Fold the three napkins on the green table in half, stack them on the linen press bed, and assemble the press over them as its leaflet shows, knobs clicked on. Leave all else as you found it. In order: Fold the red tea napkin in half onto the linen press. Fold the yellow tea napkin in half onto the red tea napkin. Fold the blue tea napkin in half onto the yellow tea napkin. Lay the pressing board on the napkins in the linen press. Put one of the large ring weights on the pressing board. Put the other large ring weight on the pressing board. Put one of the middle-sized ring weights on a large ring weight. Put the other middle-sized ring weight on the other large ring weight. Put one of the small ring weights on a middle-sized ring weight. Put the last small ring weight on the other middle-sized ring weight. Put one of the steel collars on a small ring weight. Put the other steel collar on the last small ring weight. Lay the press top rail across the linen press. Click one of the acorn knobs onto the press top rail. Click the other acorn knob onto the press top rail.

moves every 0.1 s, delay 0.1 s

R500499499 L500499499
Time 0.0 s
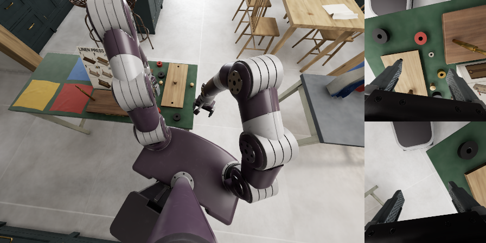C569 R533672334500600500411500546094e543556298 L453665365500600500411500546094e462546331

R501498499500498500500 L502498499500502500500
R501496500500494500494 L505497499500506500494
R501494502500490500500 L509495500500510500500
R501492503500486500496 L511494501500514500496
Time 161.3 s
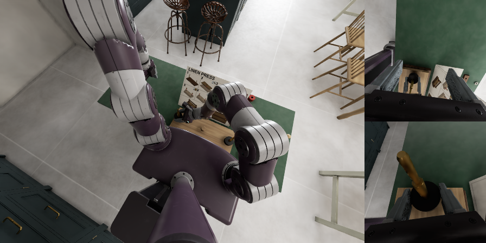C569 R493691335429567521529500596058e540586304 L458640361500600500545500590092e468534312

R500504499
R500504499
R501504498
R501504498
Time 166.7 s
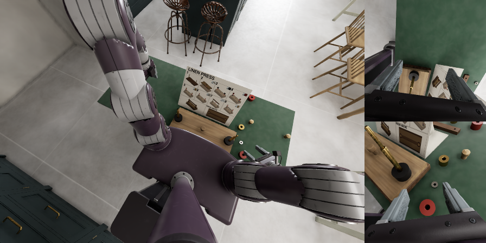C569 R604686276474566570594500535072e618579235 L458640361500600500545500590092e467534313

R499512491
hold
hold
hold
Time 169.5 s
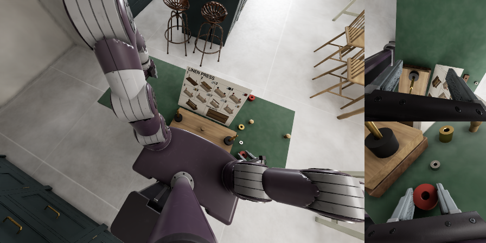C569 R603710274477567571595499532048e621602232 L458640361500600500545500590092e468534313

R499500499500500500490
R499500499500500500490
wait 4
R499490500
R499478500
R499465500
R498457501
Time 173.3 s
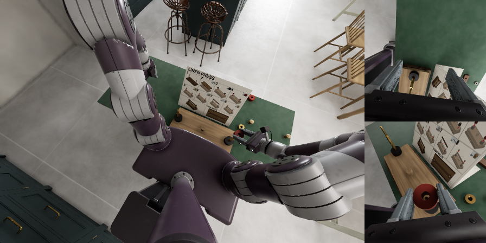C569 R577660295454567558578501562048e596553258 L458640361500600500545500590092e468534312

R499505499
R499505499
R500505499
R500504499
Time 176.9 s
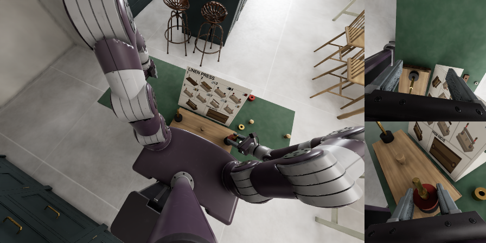C569 R577682295454567558578500562048e607575262 L458640361500600500545500590092e468534312

R499504499
R500504499
R500504499
R500505499
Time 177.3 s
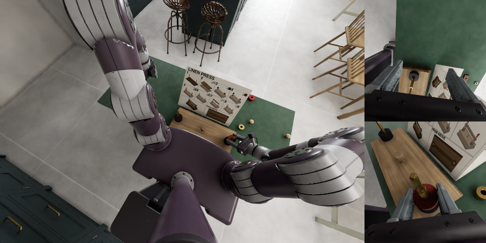C569 R577685295454567558578500562048e608578263 L458640361500600500545500590092e468534312

R500505499
R500505499
R499504499
R499504499e503506501
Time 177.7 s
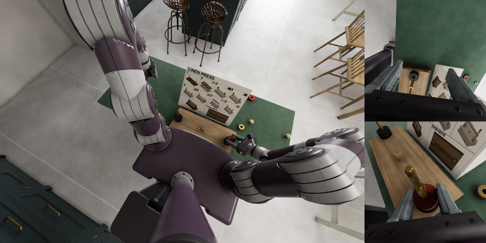C569 R577687295454567558578500562048e609580263 L458640361500600500545500590092e468534312

R500504499e505506502
R500505500
R500504500
R500499499
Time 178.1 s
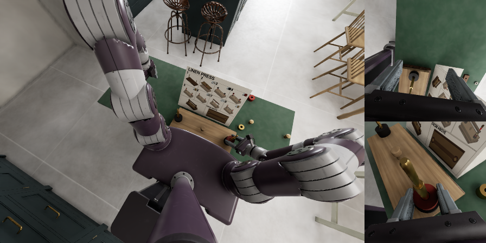C569 R577690296454567558578500562048e610583264 L458640361500600500545500590092e468534313

hold
hold
hold
hold
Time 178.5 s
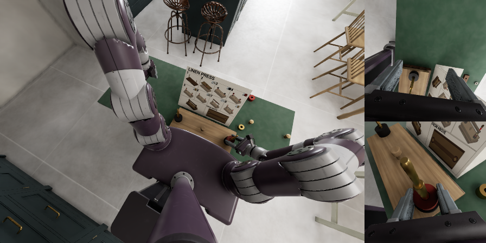C569 R577689295454567558578500562048e610583263 L458640361500600500545500590092e468534313

hold
R500499499
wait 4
R500500500500500500522
hold
hold
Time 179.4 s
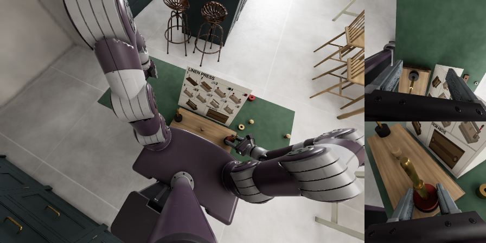C569 R577690295454567558578500562053e610583264 L458640361500600500545500590092e468534313

R499499499
hold
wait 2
R505492493
R511484488
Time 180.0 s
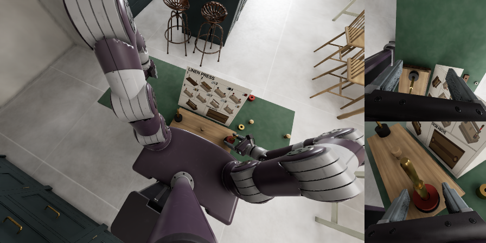C569 R577689295454567558578500562070e610583264 L458640361500600500545500590092e468534313

R522477487500502499500
R531475493500503499500
R539481507500506500500
R541491522500509501500
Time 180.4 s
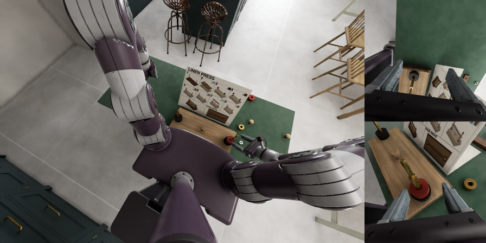C569 R587680292457567560581499559070e612574257 L458640361500600500545500590092e468534313

R543496530500510500500
R543497532500510500500
R542497532501510500500
R541498533501510499500
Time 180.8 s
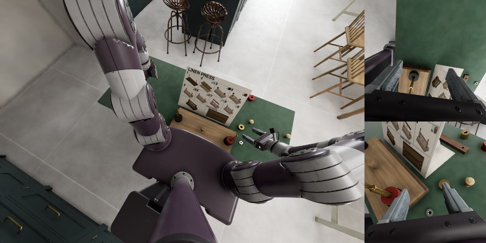C569 R605679304464567565588500548070e613572260 L458640361500600500545500590092e467534312

R536500536500511499500
R532502540500512499500
R527504544501512499500
R523506545501512499500
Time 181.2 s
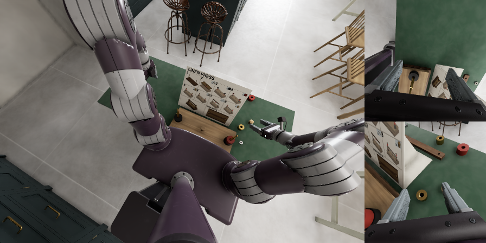C569 R619679320474567569594500534070e614575268 L458640361500600500545500590092e467534313

R521507546500512499500
R521507546500512499500
R521507546501512499500
R521507545501512499500
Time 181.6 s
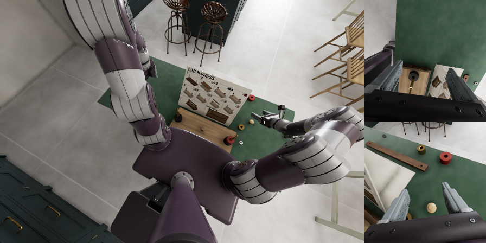C569 R628683339486567573598500519070e613581278 L458640361500600500545500590092e467534312

R519507546501512499500
R517508547500511499500
R514510547500509499500
R512511547501508499500
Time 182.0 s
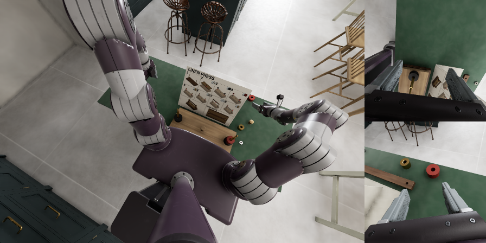C569 R636686358497567574600500504070e611589288 L458640361500600500545500590092e467534312

R510512547501508499500
R509512546500507499500
R508509537500506499500
R506505525501505499500
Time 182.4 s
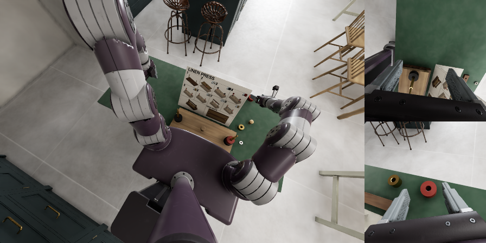C569 R640692377504567574600500495070e608601298 L458640361500600500545500590092e467534312

R503502513
hold
hold
hold
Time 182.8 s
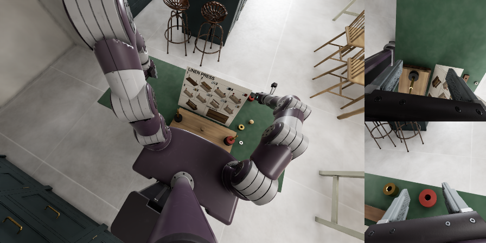C569 R641693382506567574600500492070e606606301 L458640361500600500545500590092e467534312

R500505500
R500511501
R499518503
R499522504
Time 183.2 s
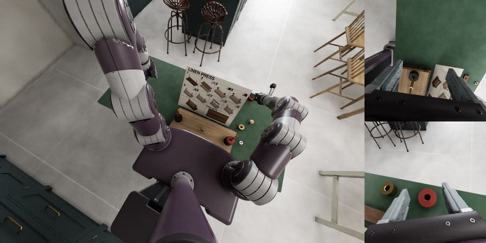C569 R641696383506567574600499492070e606608301 L458640361500600500545500590092e467534312

R499525503500500501500
R500523502
R500519501
R500514500
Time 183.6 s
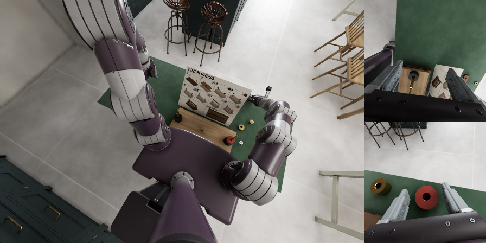C569 R641706385505567574600500492070e606620302 L458640361500600500545500590092e467534312

hold
R500501499
hold
hold
R499499499500500500460
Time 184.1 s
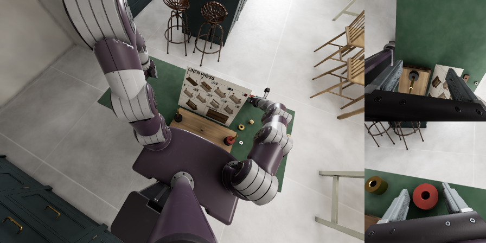C569 R641709385506567574600500492070e606625301 L458640361500600500545500590092e467534312

R499499499500500500460
R499499499500500500460
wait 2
R500499499500500500460
R500499499500500499490
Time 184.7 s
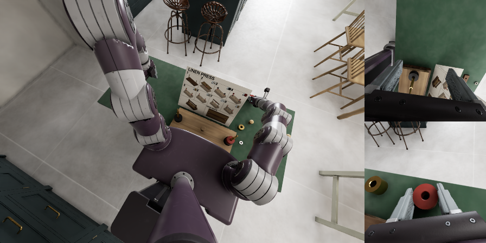C569 R641709385506567574600500492049e605625301 L458640361500600500545500590092e467534312

R500499499500500499490
R500499499500500500490
hold
hold
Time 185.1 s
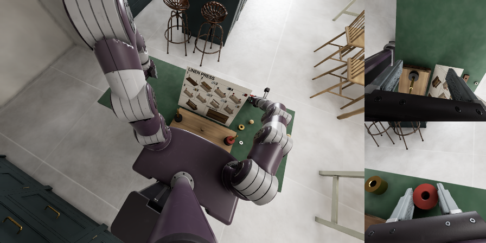C569 R641709385506567574600500492049e605625301 L458640361500600500545500590092e468534312

hold
hold
R500488496
R499476492
R498462487
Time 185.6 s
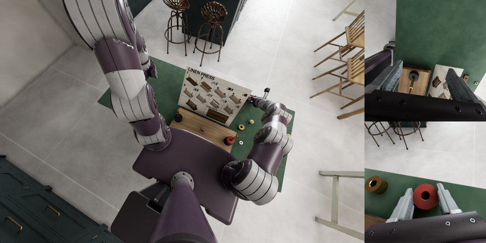C569 R641708384506567574600500492049e606623301 L458640361500600500545500590092e467534312

R495456481
R492455475500496500500
R488460469500493500500
R485466465500490500500
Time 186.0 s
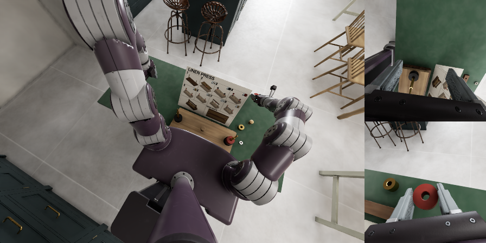C569 R640692377506567574600499493049e606602299 L458640361500600500545500590092e467534312

R483470463500489501500
R482471461500489501500
R482472460500489501500
R482472460501489500500
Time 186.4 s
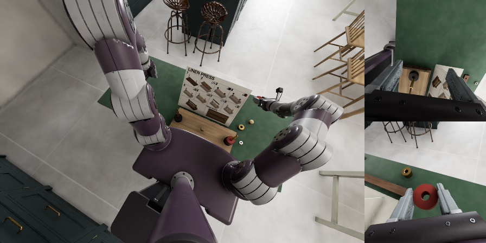C569 R633680362496567574600499506049e607585291 L458640361500600500545500590092e467534312

R482473460500489500500
R482473460500489501500
R482472460500488501500
R480473461500488501500
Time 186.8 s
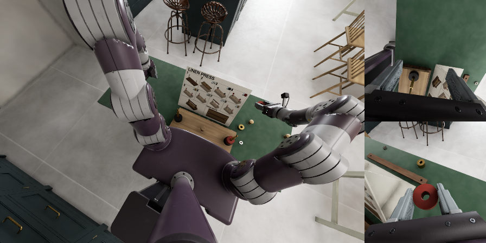C569 R626669346485567573598499521049e607572281 L458640361500600500545500590092e467534312

R477474462500488501500
R470476466500487501500
R463478471500486500500
R456483480500485500500
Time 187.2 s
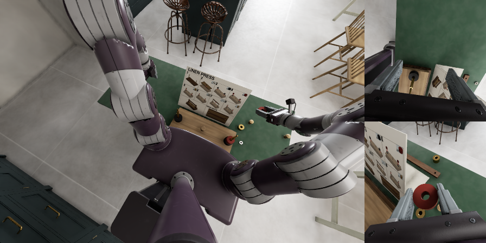C569 R616659331473567569593499537049e604561272 L458640361500600500545500590092e467534312

R450488488500484501500
R448492494500484501500
R448493496500484501500
R448493497501485500500
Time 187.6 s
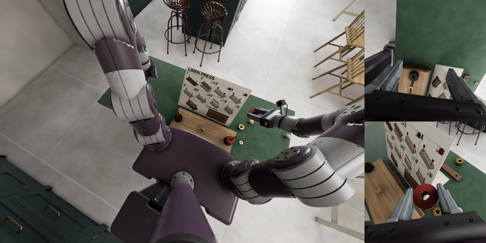C569 R597655325459567562583500555049e596554270 L458640361500600500545500590092e468534313

R448493496501485500500
R448493496500485501500
R448493497500485501500
R448495498500485501500
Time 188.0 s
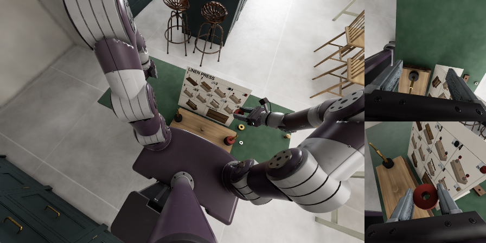C569 R576653324447567552570499572049e588551273 L458640361500600500545500590092e468534312

R449496499501486500500
R449497501501488500500
R449498503500490501500
R451499504500492501500e476501513
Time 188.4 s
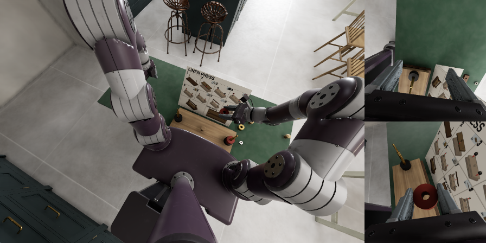C569 R555652325439568541555499584049e577550277 L458640361500600500545500590092e468534312

R451500505501492501500e475502512
R451500505501492500500e474503512
R451500505500492501500
R451500505500492501500
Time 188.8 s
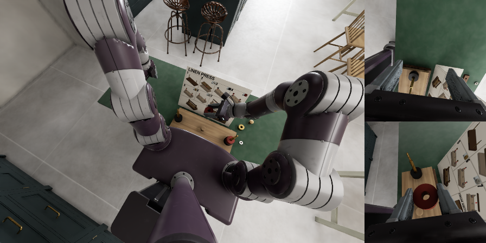C569 R534653327434568533545499589049e567550282 L458641361500600500545500590092e468534312

R451501506501491501500
R452501506501491500500
R452501507500492500500
R452502508500494501500
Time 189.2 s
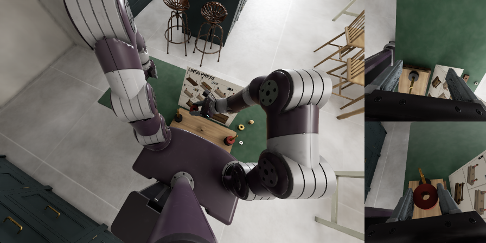C569 R514654330431568525533500594049e556553287 L458641361500600500545500590092e468534313

R455503509501498501500
R464502508
R475501505
R487499502
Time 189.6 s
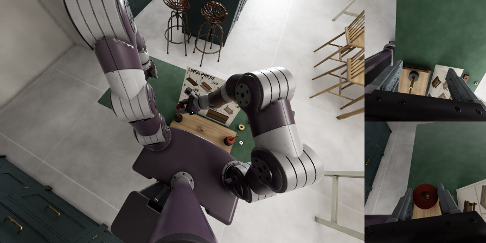C569 R496657334430568521529500596049e545557290 L458641361500600500545500590092e468534312

R496498500
hold
hold
hold
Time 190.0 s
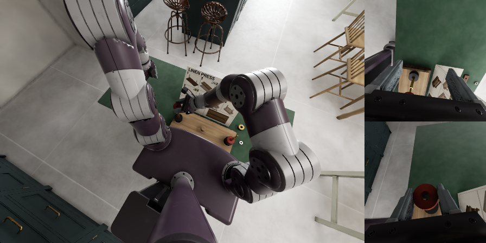C569 R492657335429567522529500596049e543558290 L458641361500600500545500590092e468534312

hold
R501500499
R501502498
R502503498500499501500
R502504498
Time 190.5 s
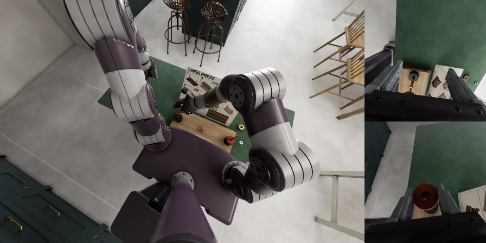C569 R492658335429567522529500596049e543558291 L458641361500600500545500590092e468534312

R501504499
R501505499
R501504498
R501504498
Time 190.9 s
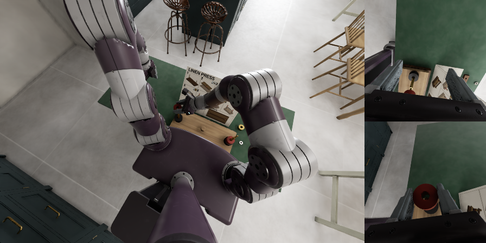C569 R493660335429567521528500596049e543560292 L458641361500600500545500590092e468534312

R500504498
R500505498
R501505498
R501504499
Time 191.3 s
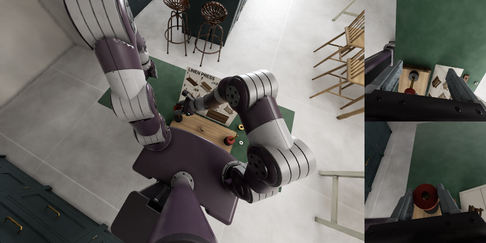C569 R493663335429567521528500596049e543562293 L458641361500600500545500590092e468534312

R501504499
R501504499
R501504498
R501504498
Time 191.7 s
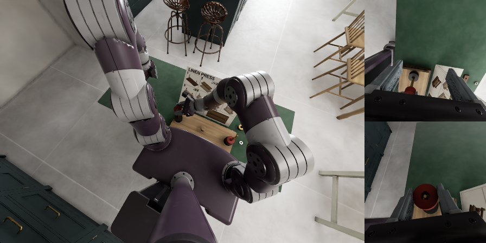C569 R493665335429567521528500596049e543564294 L458641361500600500545500590092e468534312

R500505498
R500505499
R501504499
R501503499
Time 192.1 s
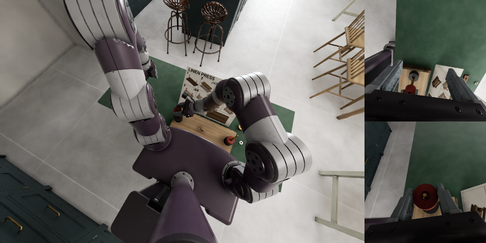C569 R493668335429567521528500596049e542566296 L458641361500600500545500590092e468534312

R501504498
R500504498
R500505498
R500505499
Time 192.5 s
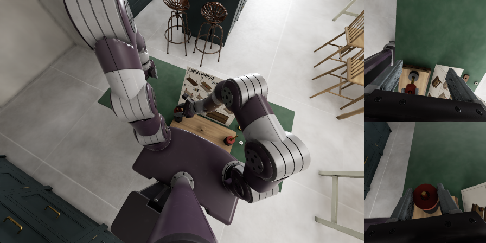C569 R493670335429567521528500596049e542568296 L458641361500600500545500590092e468534312

R500504499
R500504499
R500504499
R500504499
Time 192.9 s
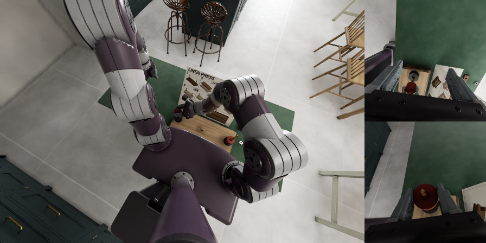C569 R493673335429567521528500596049e542570298 L458641361500600500545500590092e468534313

R500504499
R500504499
R500504498
R500505498
